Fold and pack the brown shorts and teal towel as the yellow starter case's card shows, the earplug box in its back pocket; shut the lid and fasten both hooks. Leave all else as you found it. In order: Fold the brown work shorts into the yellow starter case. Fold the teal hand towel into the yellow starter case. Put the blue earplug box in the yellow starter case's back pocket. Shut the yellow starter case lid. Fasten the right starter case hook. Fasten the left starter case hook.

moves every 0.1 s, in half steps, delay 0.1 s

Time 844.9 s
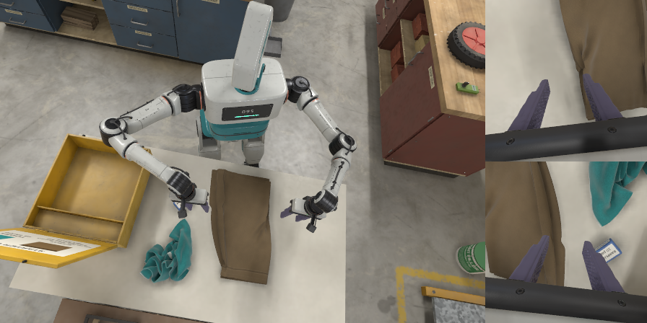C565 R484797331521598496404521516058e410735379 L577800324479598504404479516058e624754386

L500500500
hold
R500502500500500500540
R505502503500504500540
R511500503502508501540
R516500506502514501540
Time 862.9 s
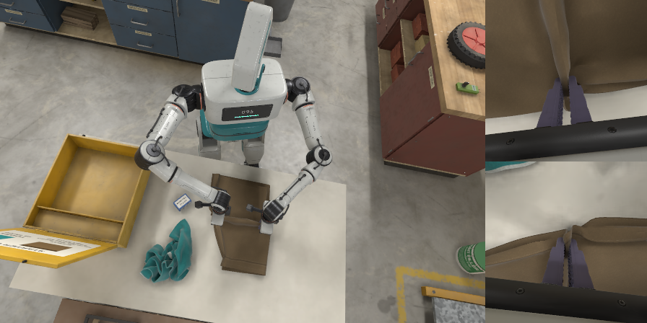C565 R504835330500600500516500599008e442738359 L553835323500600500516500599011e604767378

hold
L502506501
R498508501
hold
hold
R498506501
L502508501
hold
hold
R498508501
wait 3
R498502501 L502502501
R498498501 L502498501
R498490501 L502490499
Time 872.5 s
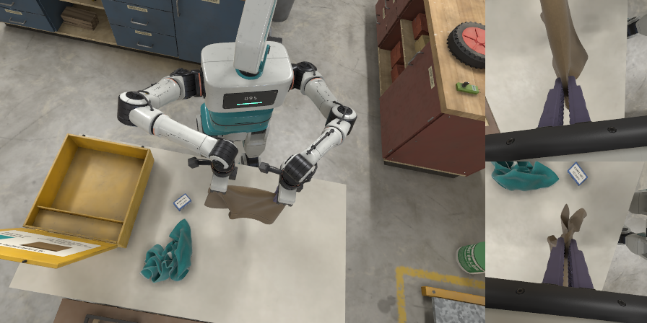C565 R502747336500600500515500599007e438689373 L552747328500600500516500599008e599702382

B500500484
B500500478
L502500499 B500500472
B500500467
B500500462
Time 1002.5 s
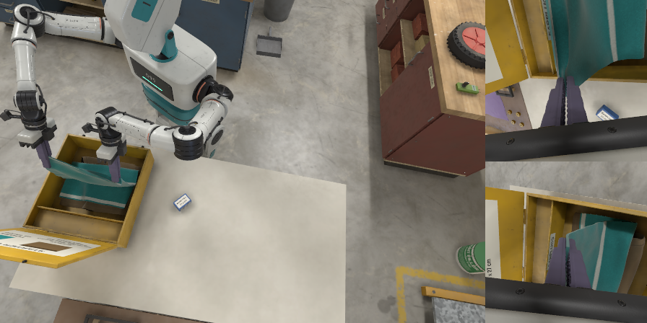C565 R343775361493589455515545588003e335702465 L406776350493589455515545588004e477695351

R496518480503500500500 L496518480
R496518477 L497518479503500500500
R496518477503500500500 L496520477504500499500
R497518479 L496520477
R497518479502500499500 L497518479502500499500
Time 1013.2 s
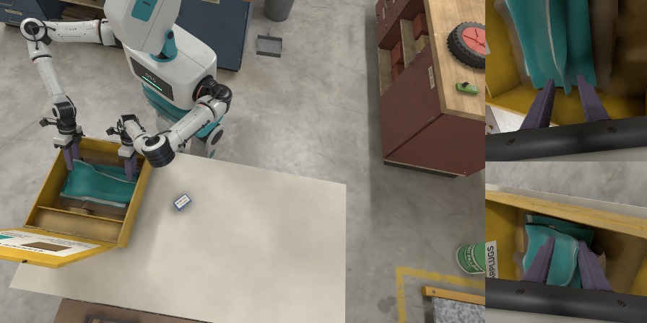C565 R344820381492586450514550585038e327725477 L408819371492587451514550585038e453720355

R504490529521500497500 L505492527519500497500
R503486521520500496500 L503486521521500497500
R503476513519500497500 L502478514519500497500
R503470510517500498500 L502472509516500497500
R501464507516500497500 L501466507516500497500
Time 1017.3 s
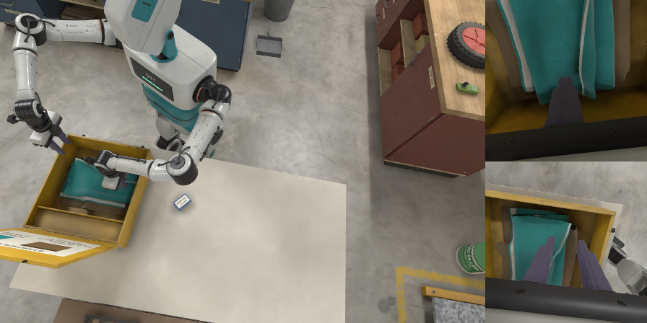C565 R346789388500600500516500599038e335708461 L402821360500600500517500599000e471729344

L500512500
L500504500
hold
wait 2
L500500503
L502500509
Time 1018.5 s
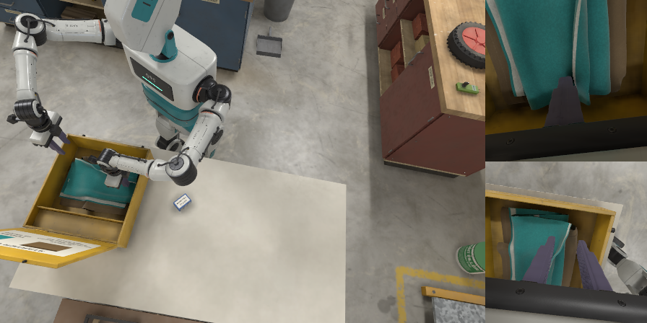C565 R346789388500600500517500599038e335708461 L402824364500600500516500599000e470731344

L505498527503500500500
L505498527
L504498526e493488504
L505496527e488488505
L505494527e494498502
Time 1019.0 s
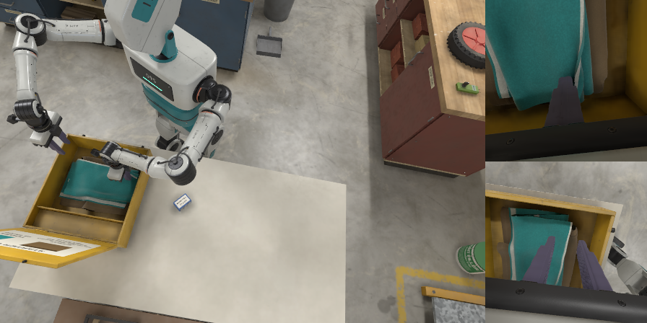C565 R346789388500600500517500599038e335709461 L403823371500600501516499599000e469730345

L504496529500500500500e494502502
L505500530e493498504
R500498500 L505498530
L505496527
L503496521
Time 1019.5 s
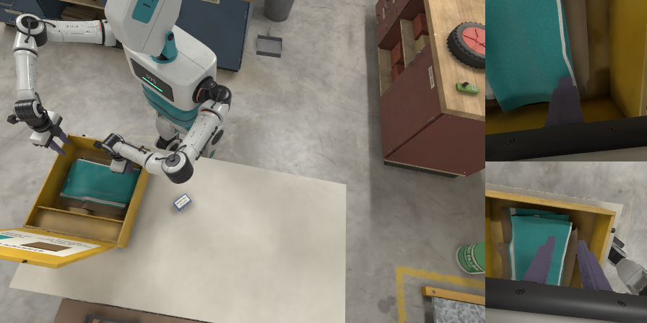C565 R346789388500600500516500599038e335709461 L405822379500600500516500599000e467729346

L503494516
L505486512
L505478509
L504472507
L505470506
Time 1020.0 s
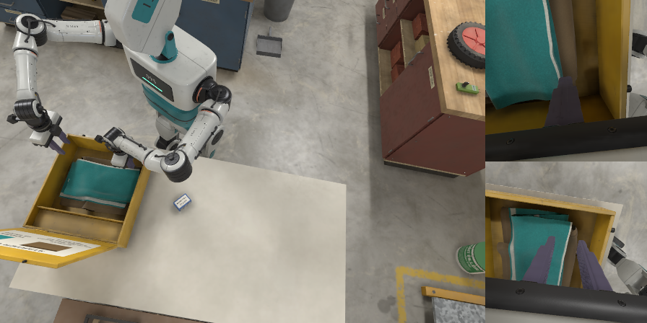C565 R346789388500600500517500599038e335709461 L406819383500600500516500599000e467727346

L505470503
L506470500
L507472499
L506476498
L506476498
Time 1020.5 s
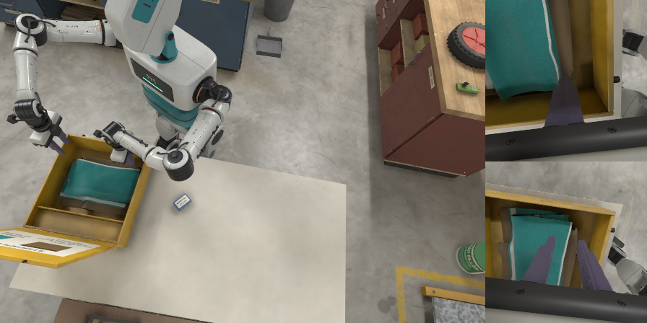C565 R346789388500600500517500599038e335709461 L407810384500600500516500599000e469723346

L507476499
L507476496
L508476493
L510476494e511480498
L510476494
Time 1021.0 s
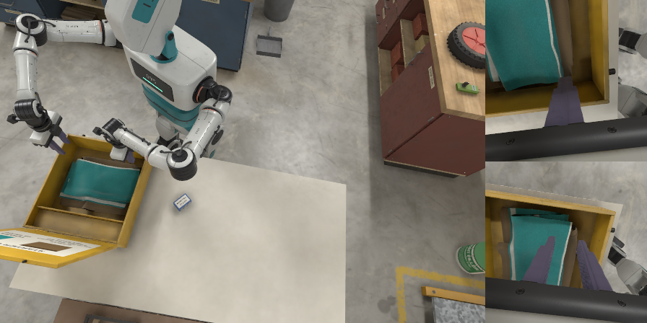C565 R346789388500600500517500599038e335709461 L409804383500600501516499599000e472719345

L511476491
L511476491
L509476489
L511478488
L512480490
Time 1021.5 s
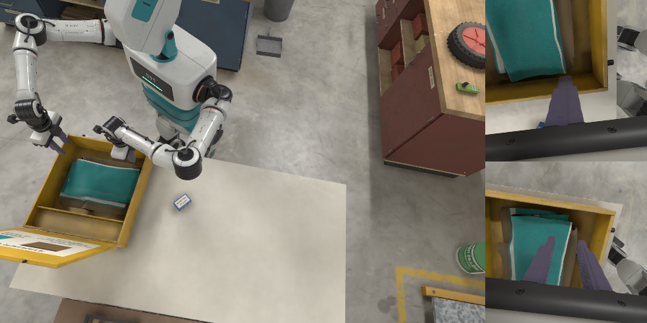C565 R346789388500600500517500599038e334708461 L412797381500600501516500599000e477715344

L511482488
L506486489
L505490493
hold
hold
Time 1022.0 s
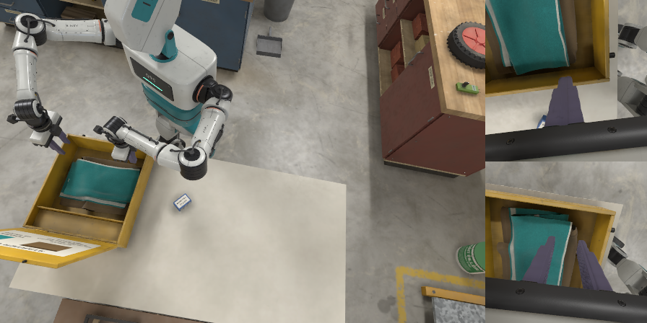C565 R346789388500600500517500599038e334708461 L414792378500600501516499599000e481714343

hold
L503500497500496500540
L507500496498490501540
L510500494498484501540
L513500491498480501540
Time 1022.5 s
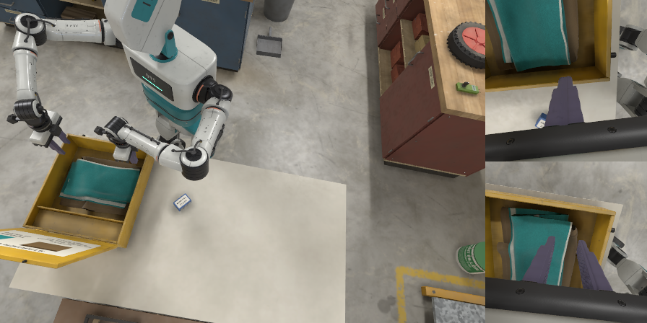C565 R346789388500600500517500599038e334708461 L416792377499600500510500599003e482713343

L518502490500474503540
L519502489500472503540
L521502487498472501538e524492498
L521502487498470501500e521490500
L521504490498470501500
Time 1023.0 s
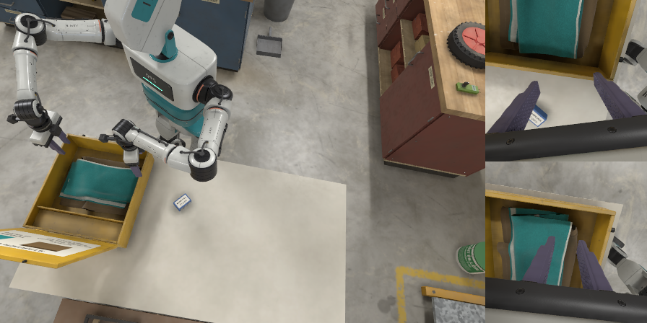C565 R346789388500600500517500599038e334708461 L421793374498600498485501599092e488713342

L519504489498470504500
L521504487498470504500
L521504487498470501500
L519506489498472501500
L519506489498472501500
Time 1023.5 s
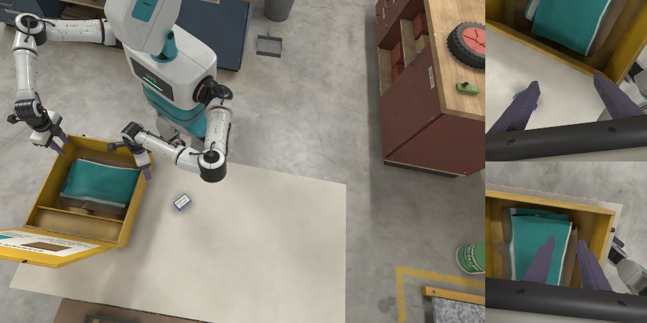C565 R346789388500600500517500599038e334708461 L426794371496600496457502590092e495712341

L519506489500470503500
L521506487500470503500
L521508487498472501500
L518506487498470501500e520496501
L518506487498470501500
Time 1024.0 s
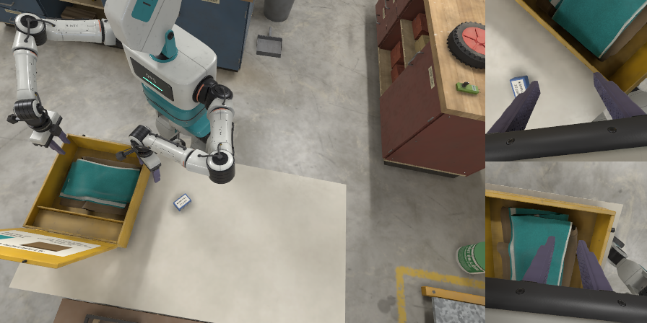C565 R346789388500600500517500599038e334708461 L432796368495600493433502574092e502714341

L521506487497472503500
L521508487497472503500
L519508489500470503500
L518508487500470503500
L519508489498470501500
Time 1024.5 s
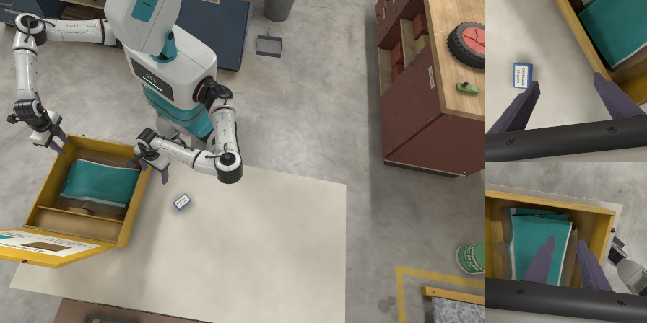C565 R346789388500600500517500599038e334708461 L437798364495599490414500552092e508714342

L519508489497470500500
L518508487497472500500
L519510486497472500500
L521512487497470500500e511500501
L521514487497470500500e507498502
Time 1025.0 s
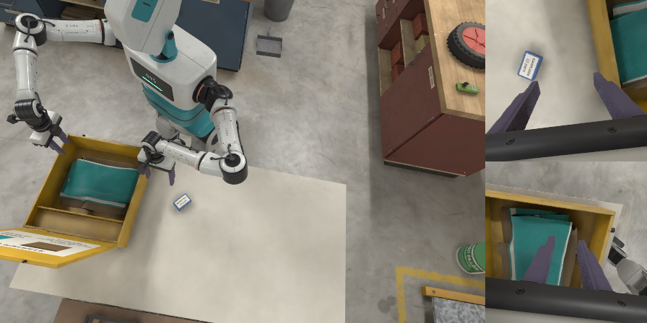C565 R346789388500600500517500599038e334708461 L443800361497599487403501525092e512716342

L518512487496470498500
L519514489496472498500
L519516489497472500500
L521516487497470500500
L521518487497470500500
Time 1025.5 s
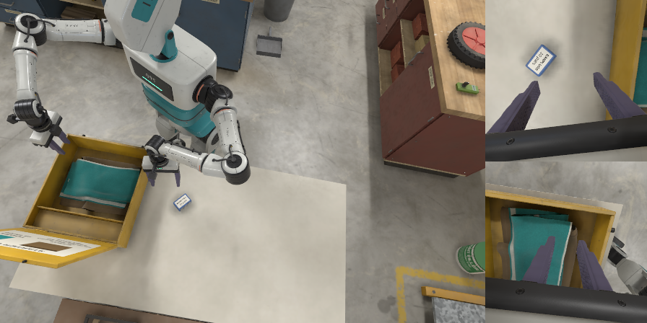C565 R346789388500600500517500599038e334708461 L448804357502599484400502497092e514717342

L518518487497470500500
L518518487496470498500
L519520489496472498500
L519520489497472500500
L519520489497470500500
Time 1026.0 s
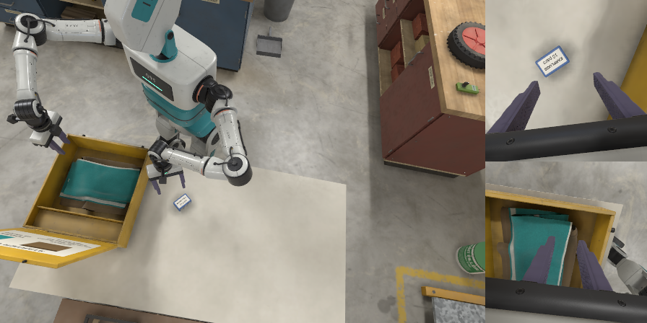C565 R346789388500600500517500599038e334708461 L454810354508598482405502468092e516720342

L518522487496470498500e499506498
L518522487494470500500e502504499
L516522488496472501500
L518520490497474500500
L515518493499478498500
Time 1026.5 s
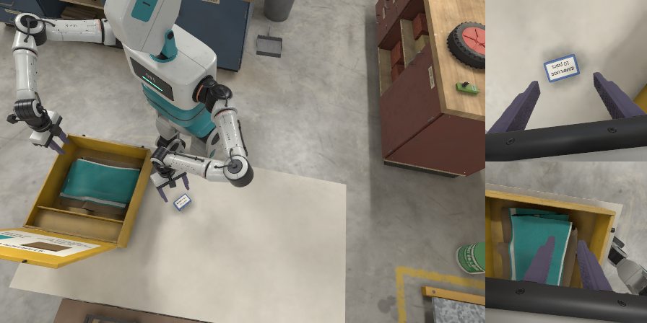C565 R346789388500600500517500599038e334708461 L459816351514597481418501443092e517723342

L510514494497484500500
L506510495498490501500
L503504497500494500500
hold
hold
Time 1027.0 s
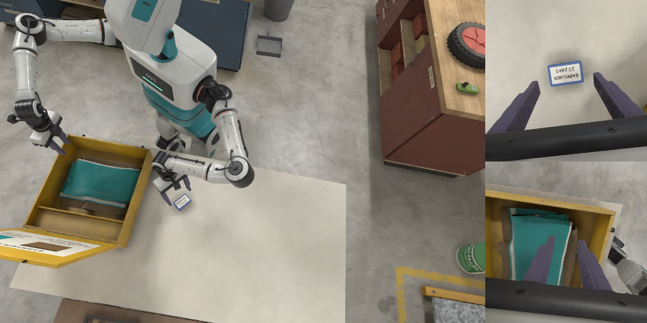C565 R346789388500600500517500599038e334708461 L461819349516597482425500433092e517725342

L500506500
L500514497
L502522496
L502530496
L503536495
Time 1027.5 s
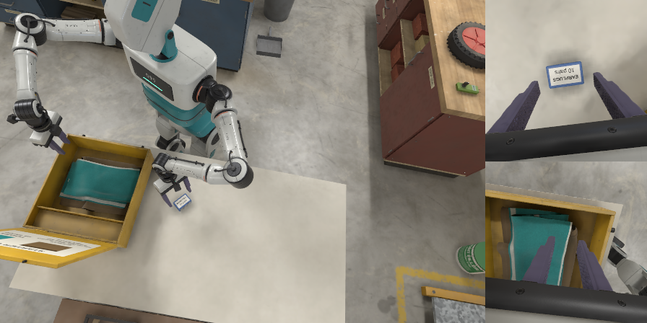C565 R346789388500600500517500599038e334708461 L461822349516597482425500433092e517726341

L503540495e502532499
L502538493
L503532495
L500524497
L502516499
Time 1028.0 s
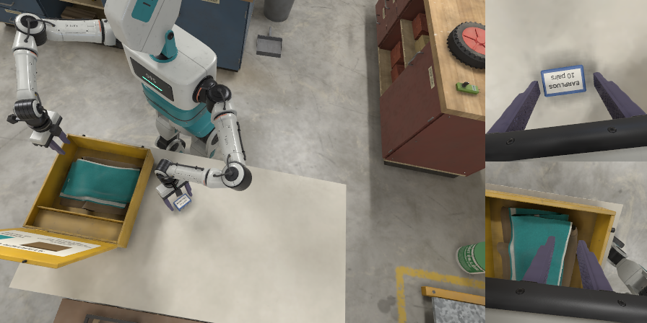C565 R346789388500600500516500599038e335708461 L462832347516597482425501434092e516733341

L502508499
hold
hold
L500500500498500501465
hold
hold
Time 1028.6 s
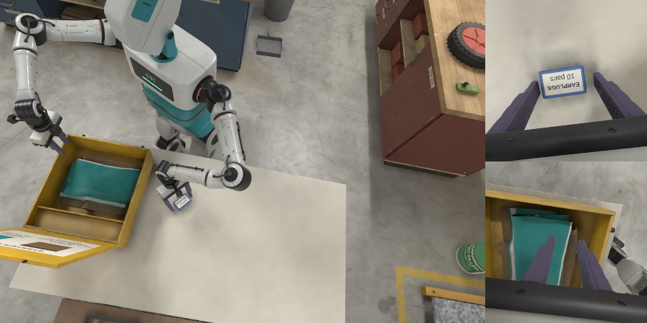C565 R346789388500600500517500599038e335708461 L462834347516597482425500434092e516734341

hold
hold
hold
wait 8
L500488500
L500474500
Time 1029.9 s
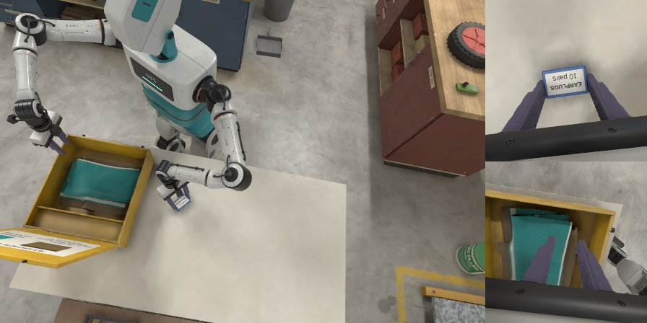C565 R346789388500600500517500599038e335708461 L462834347516597482425499434068e516734341

L497460500
L493448498
L493440495502500499500
L490436495e504468502
L486440493502502499500e496470501
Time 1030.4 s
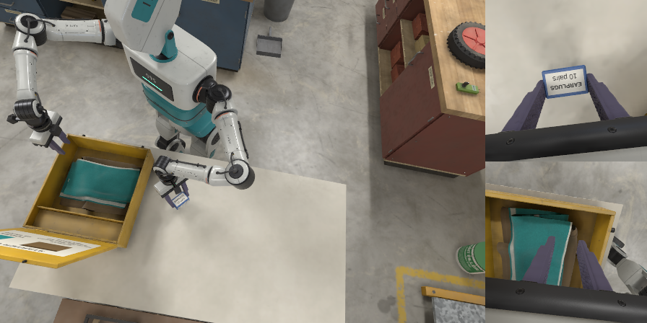C565 R346789388500600500517500599038e335708461 L461822347516597482425500434068e519729342

L482448492499506498500e492474499
L475452487499512498500
L467454483500516500500
L456458480500520500500
L446460478500522500500
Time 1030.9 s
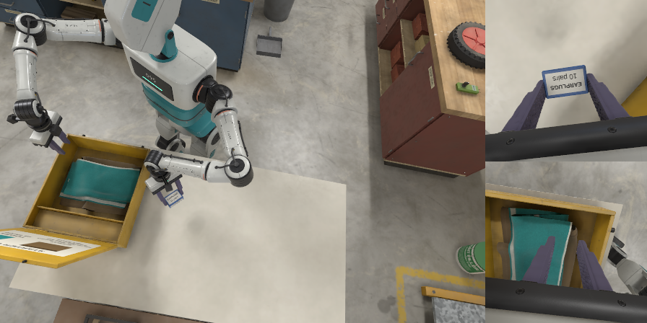C565 R346789388500600500517500599038e334708461 L455807344515597481420500440068e517722342

L439462476500520500500
L435466471500520500500
L434474470498520501500
L433482471498520501500e452486499
L437490473498522501500e450492501
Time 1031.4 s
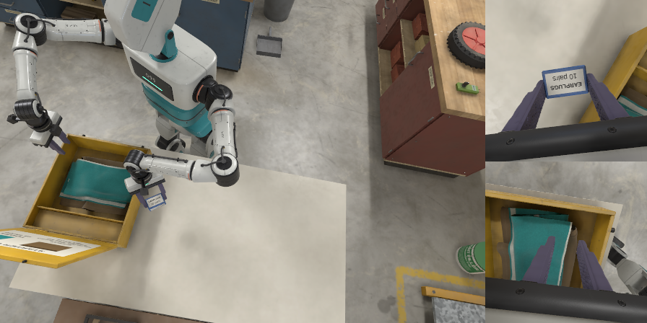C565 R346789388500600500517500599038e335708461 L438797336511597479410501457068e504718340

L440496473498522501500e456498501
L438500471498522501500e452502502
L437500470498522501500e454506502
L435500471498522501500e451504505
L435502471498522501500
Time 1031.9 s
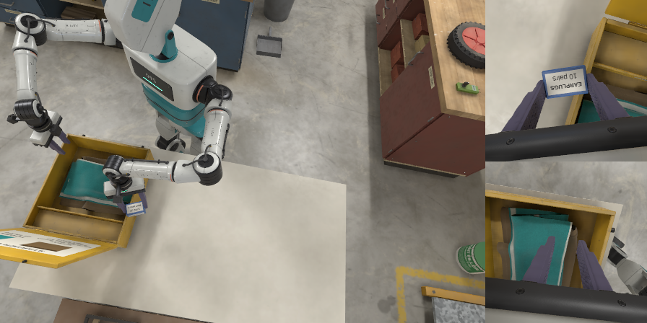C565 R346789388500600500517500599038e335708461 L421796328506597477403501477068e491717341

L437502470500522500500
L436502468498522501500
L435502471498522501500
L438504471498522501500
L442506473498522501500
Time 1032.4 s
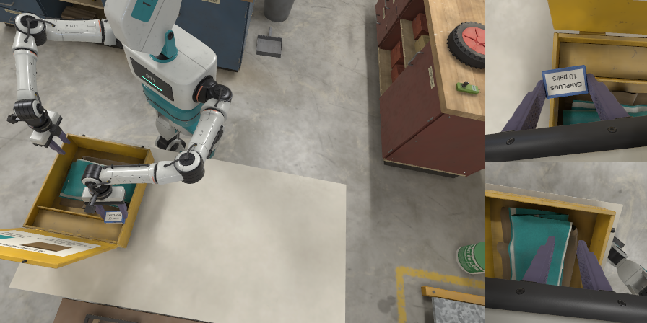C565 R346789388500600500517500599038e335708461 L403797320501597476400501498068e476720343

L448510476498520501500
L453520480498514501500
L463530484498510501500
L472528489498508501500
L481520493e478506511
